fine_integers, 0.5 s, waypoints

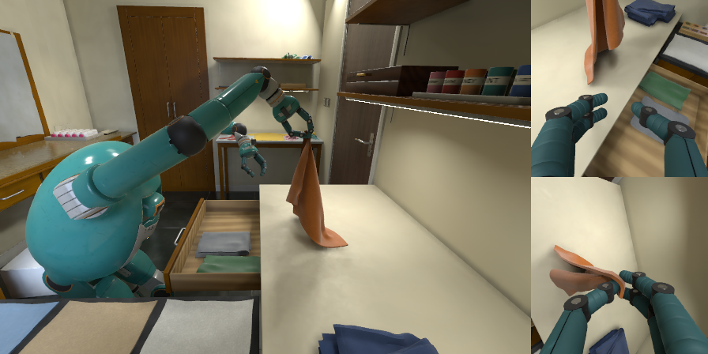R 706 -9 1196, 69 12 -72, 72 -19 66, 0, tips 0 -5 145, 12 8 148, -12 2 146. L 539 184 984, 37 -63 -68, -87 -50 0, 32, tips 0 25 145, 12 -24 146, -12 -25 146. Base. Camera 539 -816 1347, 3 93 -36, 100 -3 1
70649,-941,119563,19645,16997,9055,0,0,-488,14527,1151,755,14761,-1152,246,14559,53866,18402,98445,22204,-12774,9654,3233,0,2498,14536,1151,-2425,14649,-1152,-2465,14623,0,0,0

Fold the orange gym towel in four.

68935,828,124061,18276,17997,8592,0,0,2412,12609,1152,-1814,13394,-1151,-1791,13391,53805,18392,98415,22201,-12772,9659,3302,0,2565,14548,1151,-2400,14641,-1151,-2448,14624,21,-3,0
